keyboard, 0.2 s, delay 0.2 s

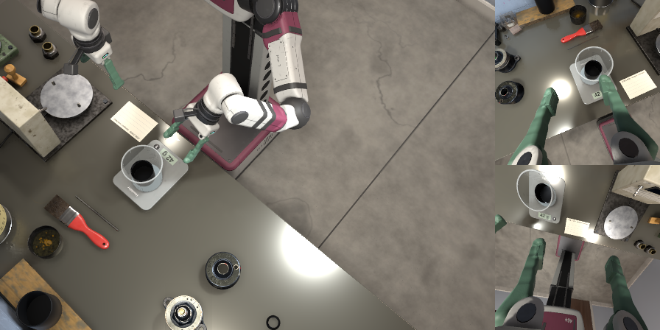R -305 1072 683, 0 100 0, -76 0 65, 100. L -114 1186 535, -55 76 -35, -63 -11 77, 70. Camera 2321, 5 92 38, 100 -5 0

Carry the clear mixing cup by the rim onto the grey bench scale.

esc
